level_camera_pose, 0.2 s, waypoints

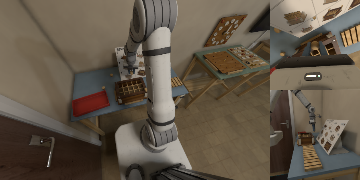R -28 590 581, 1 99 12, 99 1 -13, 28. Base. Camera 738, 0 83 56, 100 0 0
R493648395501599512599501487028 B500500500

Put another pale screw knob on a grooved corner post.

R505644393499599513600500502000
